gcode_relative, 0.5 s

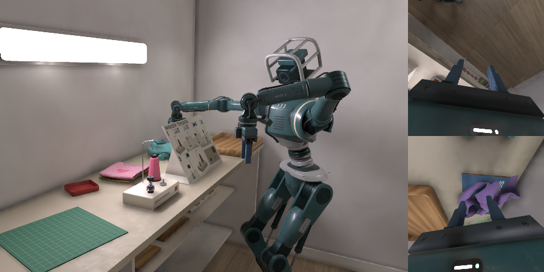R 478 -597 95, -14 -31 -94, 92 -39 -1, 46. L 426 365 217, 0 0 -100, 17 98 0, 54. Base. Camera 911 1445 553, -28 -94 -21, -96 28 3

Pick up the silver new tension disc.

T1 G91 G1 X8.1 Y-28.3 Z-31.1 A-1.6 B0.3 C-7.3 S46.3
